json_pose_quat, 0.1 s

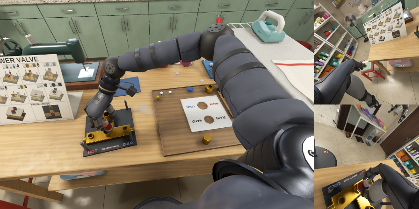R 480 -21 114, -1 0 -100, -30 95 0, 22, tips 15 28 124, 24 66 125, 5 65 125, -10 42 56, -22 41 51. L 291 466 313, 0 0 -100, -98 -18 0, 96, tips 15 12 123, 21 -106 124, 4 -106 125, -13 -107 122, -28 -104 102. Base. Head -30 50. Camera 117 -38 593, 56 -32 -77, -50 -87 0
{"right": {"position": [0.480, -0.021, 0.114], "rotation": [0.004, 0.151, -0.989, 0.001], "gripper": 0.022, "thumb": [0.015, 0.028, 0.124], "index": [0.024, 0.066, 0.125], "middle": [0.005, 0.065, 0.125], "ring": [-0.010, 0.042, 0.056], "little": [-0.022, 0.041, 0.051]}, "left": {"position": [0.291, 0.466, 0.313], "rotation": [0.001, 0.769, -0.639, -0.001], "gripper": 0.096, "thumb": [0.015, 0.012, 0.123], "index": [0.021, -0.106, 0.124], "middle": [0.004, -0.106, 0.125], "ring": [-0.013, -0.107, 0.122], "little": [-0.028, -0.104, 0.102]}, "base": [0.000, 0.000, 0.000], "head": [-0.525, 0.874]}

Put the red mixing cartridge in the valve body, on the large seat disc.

{"right": {"position": [0.488, -0.012, 0.108], "rotation": [0.000, 0.150, -0.989, 0.000], "gripper": 0.008, "thumb": [0.017, 0.045, 0.119], "index": [0.023, 0.058, 0.123], "middle": [0.006, 0.058, 0.122], "ring": [-0.010, 0.042, 0.057], "little": [-0.021, 0.041, 0.051]}, "left": {"position": [0.291, 0.466, 0.314]}}
